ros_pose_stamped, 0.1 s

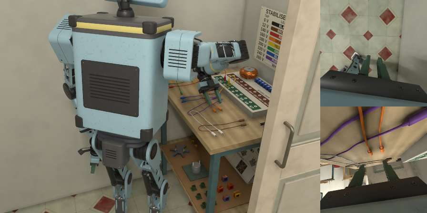R 334 -333 874, -58 -53 -62, 67 -74 0, 52. L 34 288 474, -15 21 -97, 88 47 -4, 20. Base. Camera -1054 -537 1682, 80 30 -52, 34 -94 -2
right_pose: {position: {x: 0.3342, y: -0.3335, z: 0.8743}, orientation: {x: 0.839, y: 0.323, z: -0.408, w: 0.158}}
right_gripper: {position: 0.0516}
left_pose: {position: {x: 0.0340, y: 0.2883, z: 0.4736}, orientation: {x: -0.514, y: -0.848, z: -0.051, w: 0.121}}
left_gripper: {position: 0.0203}
base: {forward: 0.0000, left: 0.0000, turn_left: 0.000}

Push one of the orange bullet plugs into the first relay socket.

right_pose: {position: {x: 0.3336, y: -0.3326, z: 0.8673}, orientation: {x: 0.839, y: 0.323, z: -0.408, w: 0.158}}
right_gripper: {position: 0.0176}
left_pose: {position: {x: 0.0338, y: 0.2883, z: 0.4735}, orientation: {x: -0.514, y: -0.848, z: -0.051, w: 0.121}}
